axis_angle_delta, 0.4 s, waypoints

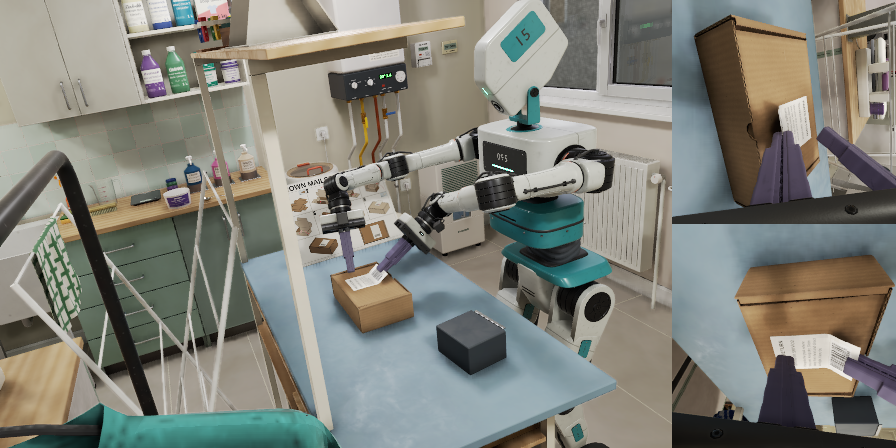R 645 -46 115, 15 55 -82, -96 26 0, 0. L 557 -21 97, 82 -1 -57, 57 0 82, 0. Base. Camera 1043 1246 773, -26 -90 -36, -93 33 -15

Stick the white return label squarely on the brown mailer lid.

right position: 0.0 1.7 -3.2; rotation: 0.30 -0.74 -0.59 0.2; gripper: 0.0
left position: 0.0 0.0 0.0
base: 0.0 0.0 0.0
